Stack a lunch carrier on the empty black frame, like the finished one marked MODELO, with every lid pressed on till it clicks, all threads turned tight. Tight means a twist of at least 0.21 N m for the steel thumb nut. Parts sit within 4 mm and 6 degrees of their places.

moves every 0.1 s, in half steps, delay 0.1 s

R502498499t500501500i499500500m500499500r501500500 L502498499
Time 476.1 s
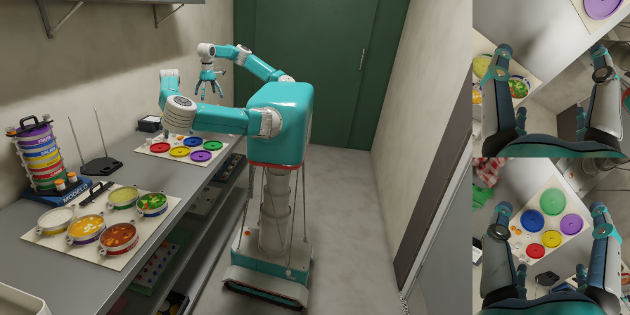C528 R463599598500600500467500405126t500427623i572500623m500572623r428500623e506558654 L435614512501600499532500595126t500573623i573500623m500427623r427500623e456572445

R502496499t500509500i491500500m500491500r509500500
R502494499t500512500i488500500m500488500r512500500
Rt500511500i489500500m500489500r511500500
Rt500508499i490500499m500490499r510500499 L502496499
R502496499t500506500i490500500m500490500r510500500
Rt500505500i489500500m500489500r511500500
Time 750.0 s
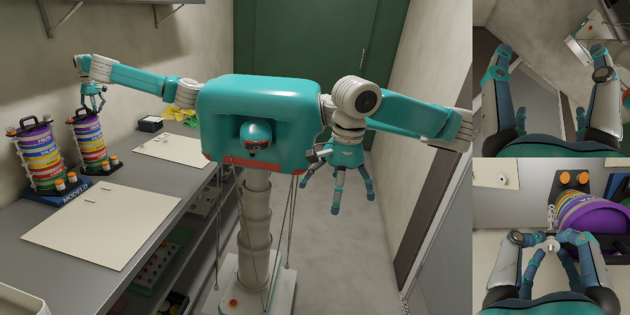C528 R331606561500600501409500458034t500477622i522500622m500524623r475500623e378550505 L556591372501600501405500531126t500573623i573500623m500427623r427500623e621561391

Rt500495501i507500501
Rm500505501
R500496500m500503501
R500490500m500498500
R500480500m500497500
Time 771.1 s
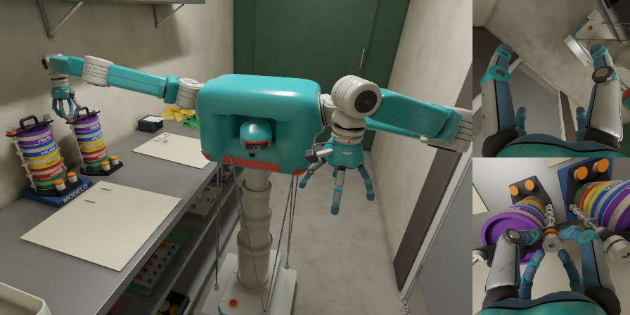C528 R318602528499600498406498467035t500475623i524500623m500524623r476500623e379549489 L556591372501600501405500531126t500573623i573500623m500427623r427500623e621561391

R500496500501392504500
R500498500501394502500
R501498502503394503500e504484505
R501498502501392504500
R502498499501392504500
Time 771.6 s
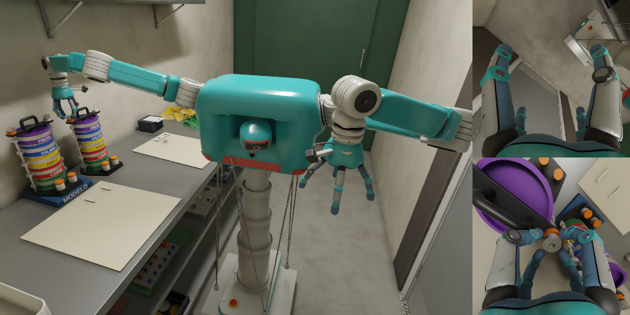C528 R318602528499600497477497403035t500475623i524500623m500524623r476500623e380544492 L556591372501600501405500531126t500573623i573500623m500427623r427500623e621561391

R501498502501394504500
R500496500501394504500e505482511
R501498502503404503500t500506500i493500500m500493500r507500500
R502498501501430502500t500511500i489500500m500489500r512500500
R501498502500460500500t500511500i489500500m500489500
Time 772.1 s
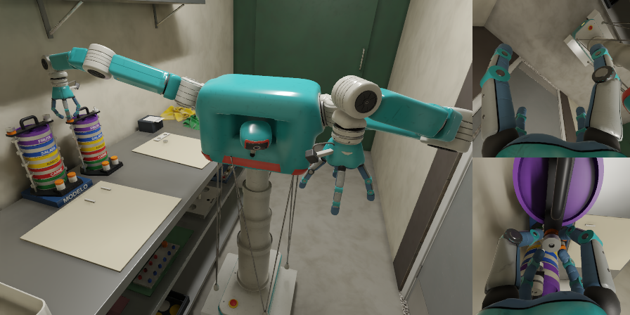C528 R318602528499600497561498421027t500480623i520500623m500520623r480500624e381541494 L556591372501600501405500531126t500573623i573500623m500427623r427500623e621561391

R501498502500482500500t500503498i494500497m500494497r507500497
Rt500507495i487500492m500487492r513500492
Rt500512492i481500488m500481488r520500487
Rr519500489
Ri482500491
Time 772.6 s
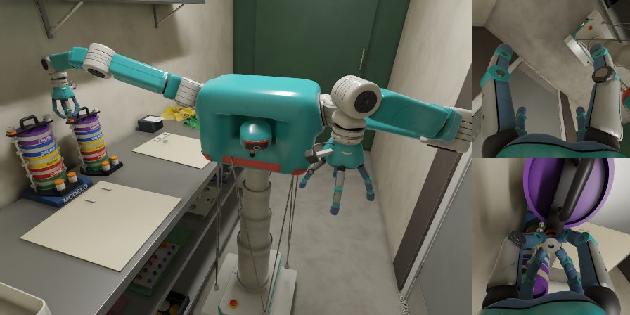C528 R318602528500600497567498426021t500482622i517500622m500517622r483500623e381541494 L556591372501600501405500531126t500573623i573500623m500427623r427500623e621561391

Rt500511495m500483491
R501494502
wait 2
R501494502500516500500
R501494502500536500500
R501496502499566498500
R501496502499592498500e496510493
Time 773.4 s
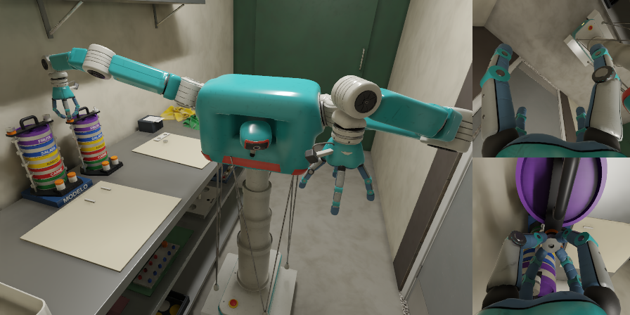C528 R318602528500600498536498407021t500483622i517500623m500517622r483500623e381542493 L556591372501600501405500531126t500573623i573500623m500427623r427500623e621561391

R501494502499604496500
R501496502497606497500
R501496502499608496500
R501494502499608496500e497510497
R501496502499606496500
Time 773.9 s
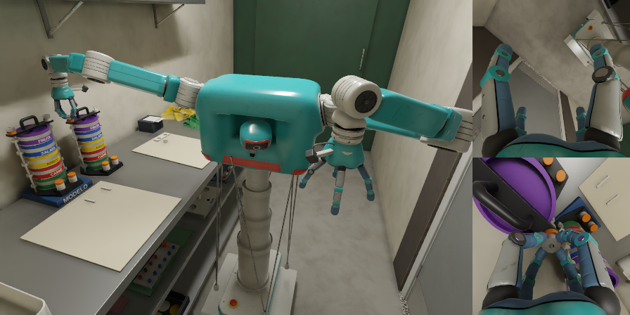C528 R318602528500600498441498419021t500482622i518500623m500517622r483500622e380546491 L556591372501600501405500531126t500573623i573500623m500427623r427500623e621561391

R501496502498608499500
R501496502499608498500
R501496502499606496500e498508499
R501496502497606497500
R503496503497608497500
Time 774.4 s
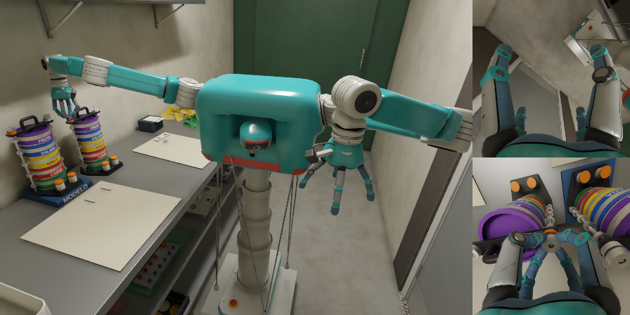C528 R318602528499600497400500507021t500482622i518500623m500517622r483500622e379549489 L556591372501600501405500531126t500573623i573500623m500427623r427500623e621561391

R502496501499608496500
R501496502499606496500
R502494501499606498500e499506496
R502496501499608498500t500511494i482500490r517500491
R502496501497608497500
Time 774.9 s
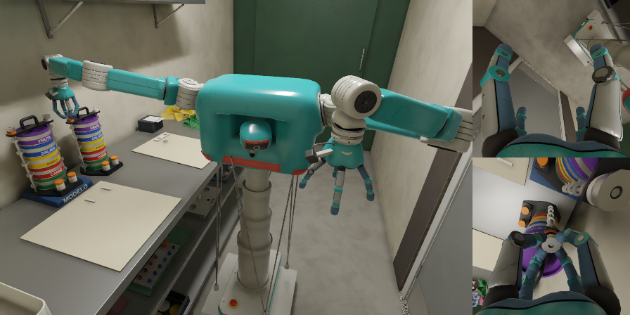C528 R318602528499600498452501588021t500482622i518500623m500517622r483500622e378553488 L556591372501600501405500531126t500573623i573500623m500427623r427500623e621561391

R502496501497608497500e498506501
R502496501499606496500
R502494501499608496500
R502496501499608496500
R502496501499606498500e499500498
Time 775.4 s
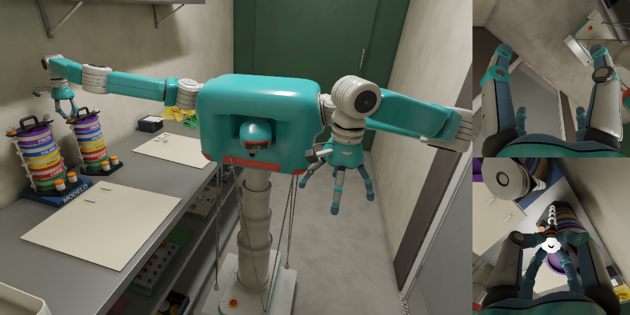C528 R318602528500600498540502592021t500482622i518500623m500517622r483500622e377555488 L556591372501600501405500531126t500573623i573500623m500427623r427500623e621561391

R502494501499606498500
R502494501499606496500
R501496502499608496500
R501496502499608498500
R502494499499606498500e501502496
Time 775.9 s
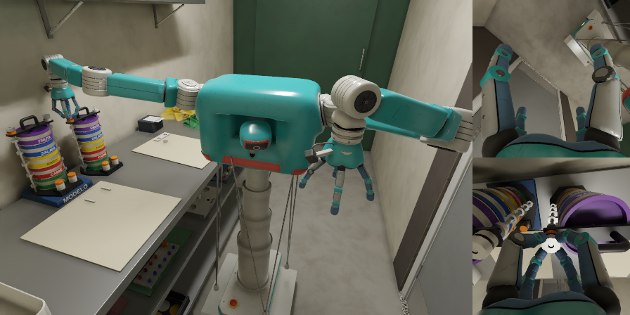C528 R318602528500600498599501516021t500482622i517500622m500517622r483500622e377557487 L556591372501600501405500531126t500573623i573500623m500427623r427500623e621561391

R500494500499602496500t500508496i486500493m501487494r513500494
R501496502498578499500t500503499i495500498m500495498r505500498
R502496501500550500500t500499500i501500500m500501500r499500500
R500496500500524500500t500498500i502500500m500502500r498500500
Rt500497500i503500500m500503500r497500500
